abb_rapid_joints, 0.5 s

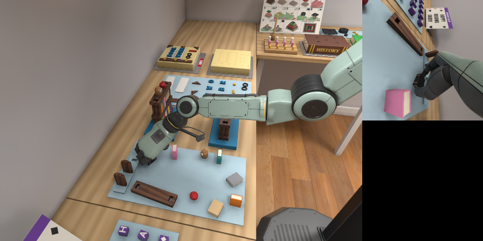R joints 10 28 55 31 -45 -87, 773 -55 26, 38 -28 -88, 61 79 1, 22, tips 19 26 149, 20 81 150, 8 52 89, -13 48 79. Torso joints 799. Camera 582 487 690, 9 -75 -66, -100 -9 -3
MoveAbsJ [10.3,27.5,54.5,31.4,-45.2,-86.8], vmax, fine, tool0;
g_MoveTo 21.6;
Set_thumb [19.3,26.0,148.8];
Set_index [20.2,81.1,149.9];
Set_middle [8.4,52.4,88.7];
Set_ring [-13.3,48.4,78.7];
Set_torso [799.3];

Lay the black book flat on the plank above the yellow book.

MoveAbsJ [10.6,26.6,57.9,30.5,-47.5,-85.6], vmax, fine, tool0;
g_MoveTo 5.4;
Set_thumb [21.2,39.8,145.9];
Set_index [22.2,67.9,146.8];
Set_middle [8.4,52.5,80.3];
Set_ring [-13.3,49.0,71.6];
